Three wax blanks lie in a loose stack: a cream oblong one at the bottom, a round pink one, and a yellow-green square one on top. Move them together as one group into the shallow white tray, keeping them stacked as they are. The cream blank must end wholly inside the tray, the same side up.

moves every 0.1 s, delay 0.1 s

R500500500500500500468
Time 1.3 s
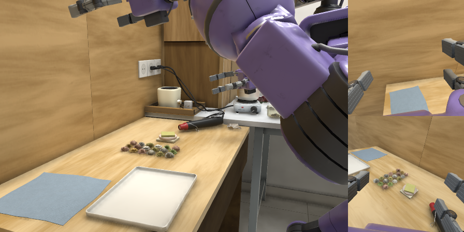C513 R543538536406522474475507596128e684540552 L461483410413522544542487590128e542518320

R492501501
R480502502
R467504503
R456507503
R459508502504499498500
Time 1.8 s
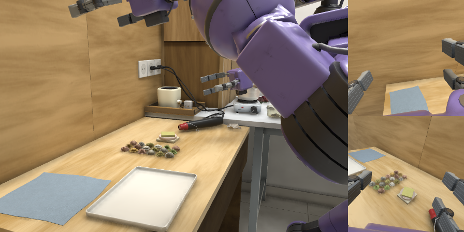C513 R529540537406522473474507596106e670540562 L461483410413523544542487590128e542518320

R471507501511497495500
R481506501515495493500
R484506500516495492500
R483506500516495492500
R483506499516495492500
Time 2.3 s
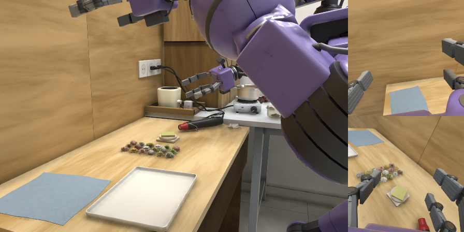C513 R517543537412540473465486593096e652528574 L461483410413523543542487590128e542518320

R484507499515495492500
R484507499515495492500e467465513
R484508499516495492500e467466511
R485509499516495493500
R486509498515495493500
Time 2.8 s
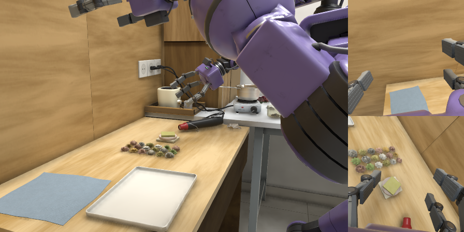C513 R508548536422559480453465581096e634512581 L461483410413523543541487590128e542518320

R486510498515495492500
R486511497516494492500
R487511497516494493500
R489512496515495493500
R490514495515495492500
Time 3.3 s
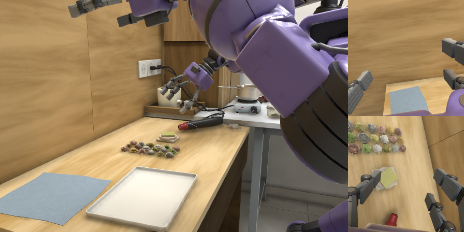C513 R501554535433574493439451563096e615518580 L461483410413523543541487590128e542518320

R492516495516495492500
R495516496516495493500
R499517496515495493500
R502517495515494492500
R504515496514495493500
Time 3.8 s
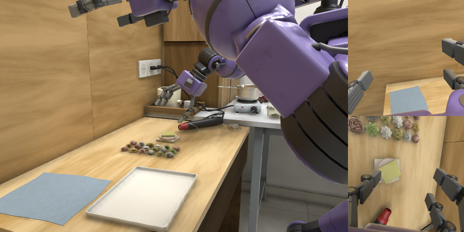C513 R499564532445583510426446540096e599524577 L461483410413523543542487590128e542518320

R505511498511497495500
R504506498506498497500
hold
R500501500
R500501500500500500500
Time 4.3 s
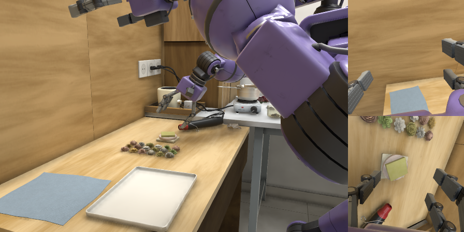C513 R500567532448584517422446532096e595525576 L461483410413523544542487590128e542518320

hold
R500500500
R498503501499500496500
R496508501497500491500
R494512501496500487500
R494514503495500484500
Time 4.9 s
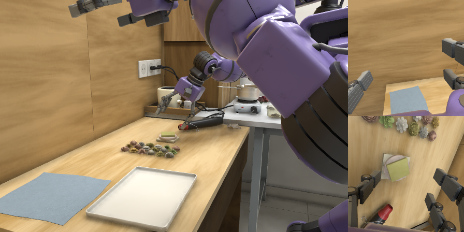C513 R499569532456589515418454533096e590526574 L461483410413523544542487590128e542518320

R494515502494500483500
R494516501494500483500
R495516501494501483500
R496516501494501483500
R497517501496500486500
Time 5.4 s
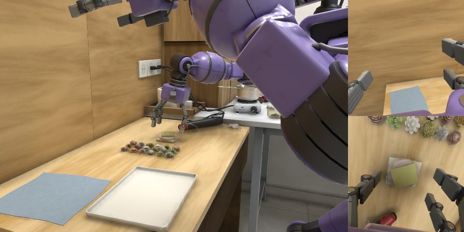C513 R496578533488599504408487537096e577528567 L461483410413523543542487590128e542518320

R499518501498500491492
R500516500499500495500
R500512500
R500508501
hold
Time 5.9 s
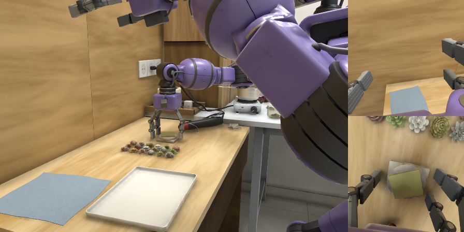C513 R495586533501600500407501537095e573531564 L461483410413523544542487590128e542518320

hold
R500499500500500500482
hold
hold
hold
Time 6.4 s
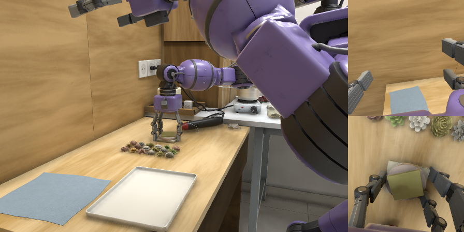C513 R495587533501600501407500537075e573531564 L461483410413523544542487590128e542518320

hold
R500500500500500500492
hold
hold
R500496500
R500491500
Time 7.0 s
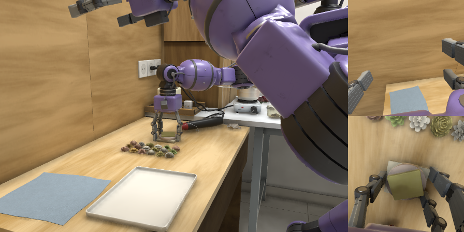C513 R495586533501600501407500537075e573531564 L461483410413523544542487590128e542518320

R499484500
R500480500
R500481500
R500485500
R500492500
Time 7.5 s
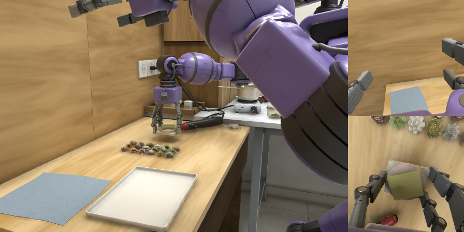C513 R495577533501600501407500537075e572527565 L461483410413522544542487590128e542518320

hold
hold
R499498491
R498497481
R498496472
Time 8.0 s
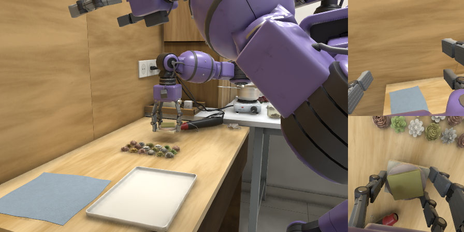C513 R495576529500600500407500537075e570527564 L461483410413523544542487590128e542518320

R498497465
R498497456e482498487
R497497451499500500500e478493485
R496497449e476497481
R497498449e475501477
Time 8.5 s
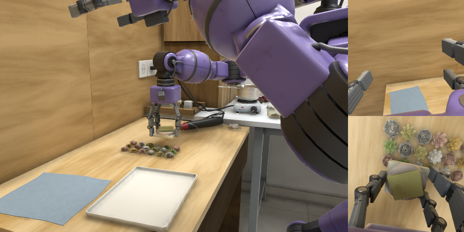C513 R493575505501600500407500537075e559526555 L461483410413523543542487590128e542518320

R497498449e475494477
R497498448e475492475
R497499449
R497499449
R497500449
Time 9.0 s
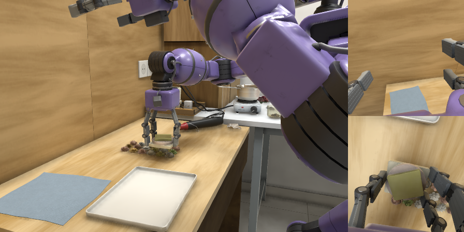C513 R492574477501600500407501537075e546525540 L461483410413523543542487590128e542518320

R497500449
R497501449
R497501449
R497503449
R497505450500500501500
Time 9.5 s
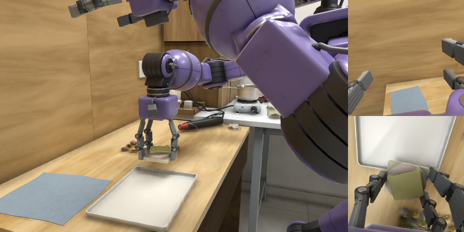C513 R490575448501600500407501537075e535525518 L461483410413523543541487590128e542518320

R497510456
R498515464
R499519479
R500520492
R500516498
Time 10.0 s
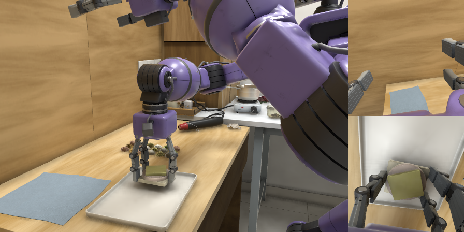C513 R489584432501600501407500537075e532529504 L461483410413523543542487590128e542518320

R500509500
hold
hold
R500502501500500500521
hold
hold
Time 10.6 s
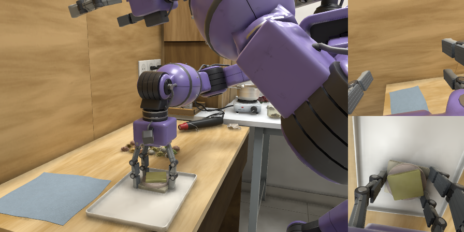C513 R489586432501600500407500537075e533530504 L461483410413523544542487590128e542518320

hold
hold
hold
R500494500
R501484500
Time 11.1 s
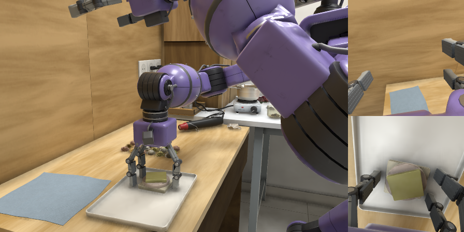C513 R489586432501600500407500537096e533529504 L461483410413523544542487590128e542518320

R502476501498500503532
R503472502496500509500
R505472503495500513500e504498524
R506474503494500514500
R507477503494500514500
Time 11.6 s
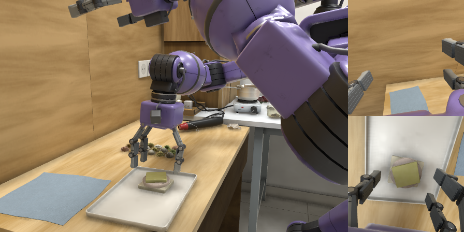C513 R491572433486599494408489537098e534527514 L461483410413523544542487590128e542518320

R509477503493500515500
R511478504493500515500
R512478505494500515500
R510480504494500513500
R509484503495500511500
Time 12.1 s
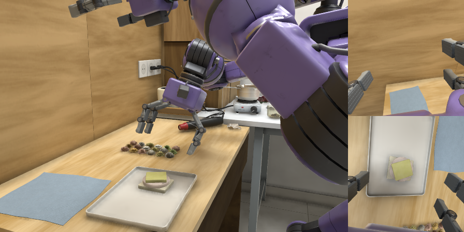C513 R497559435457589482415467540128e539527527 L461483410413522544542487590128e542518320

R506490502497500507500
R502496501
hold
hold
hold
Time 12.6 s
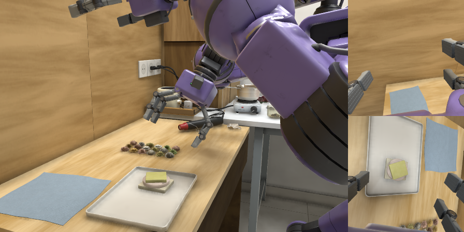C513 R499556436450584479418462542128e540527530 L461483410413523544542487590128e542518320

hold
hold
R500500500
hold
hold
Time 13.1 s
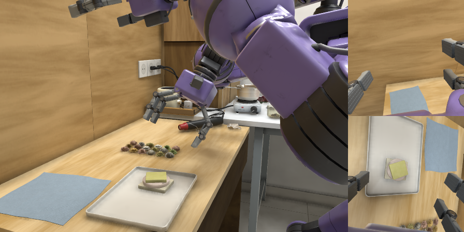C513 R499556436450584479418462542128e540527530 L461483410413523544542487590128e542518320

hold
hold
hold
hold
hold
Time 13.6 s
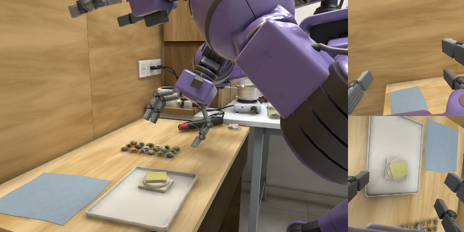C513 R499556436450584479418462542128e540527530 L461483410413523544542487590128e542518320

done
